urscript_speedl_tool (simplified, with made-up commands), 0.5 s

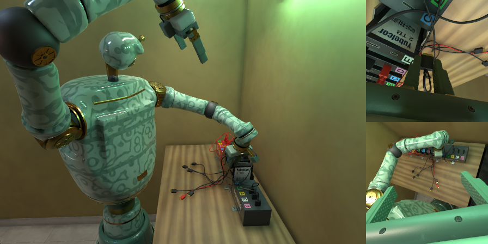R 26 9 627, 39 78 49, 46 29 -84, 110. L 225 523 846, -12 92 37, -94 2 -35, 21. Base. Camera 700, -1 34 94, 100 2 0

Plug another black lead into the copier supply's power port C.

right: speedl(in_tool([0.000, 0.000, 0.000, 0.00, 0.00, 0.00]), a=5)
right: rq_move(0)
left: speedl(in_tool([0.035, -0.059, 0.001, 0.26, -0.16, 0.54]), a=5)
left: rq_move(255)
set_base([0.000, 0.000, 0.000])
